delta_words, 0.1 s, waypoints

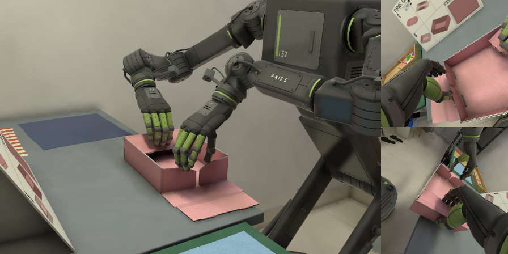R -67 384 1088, 6 99 -11, 47 -12 -88, 48, tips 15 15 124, 21 78 125, 4 78 125, -13 79 122, -27 81 110. L 24 365 900, -1 100 0, 83 1 56, 54, tips 15 -16 124, 21 -84 125, 4 -87 125, -12 -89 121, -27 -91 109. Base. Camera 438, 1 31 95, 100 -3 0

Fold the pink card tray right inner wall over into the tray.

R down 5 near 1 tipaway 5 tipleft 2 close 1t500500500i500501501m500500500r500500500l500500500 L right 2 down 5 away 1 tipaway 0 open 11t500509500i501497500m500501500r500499500l500500500 B500500500
